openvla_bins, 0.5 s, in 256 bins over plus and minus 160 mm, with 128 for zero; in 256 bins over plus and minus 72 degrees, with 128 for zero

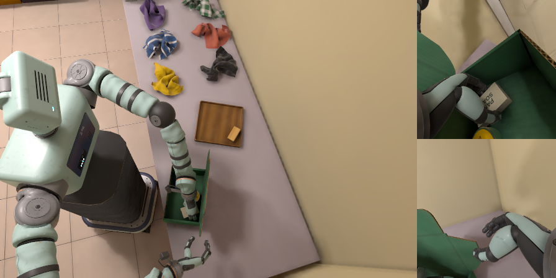R -33 367 908, 20 -54 82, 95 30 -3, 36, tips 13 15 104, 18 64 105, 3 64 105. L -85 320 1129, -10 41 91, -35 -87 35, 41, tips 14 -11 105, 18 -64 105, 4 -65 105. Base. Camera 1180, 10 -41 -91

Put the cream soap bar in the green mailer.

128 128 128 128 128 128 116 128 128 128 128 128 128 128 128 128 128 128 128 128 128 128 149 128 142 130 128 119 129 128 121 129 128 128 128
